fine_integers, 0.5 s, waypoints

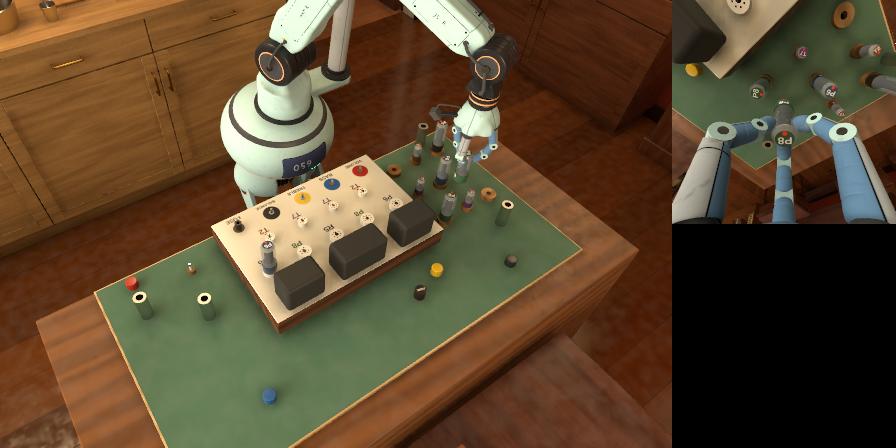R 462 180 186, 0 0 -100, -37 93 0, 22, tips 0 -18 145, 17 10 145, -17 10 145. Base. Camera 1014 -583 999, -52 38 -77, 57 82 3
46168,18043,18577,-5921,30849,31,2224,0,-1838,14467,1672,1031,14506,-1667,978,14501,0,0,0

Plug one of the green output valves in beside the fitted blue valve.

43356,-411,21546,637,31407,-42,2680,0,1301,12319,-2252,-1279,10942,2241,-1288,10946,-10,4,0
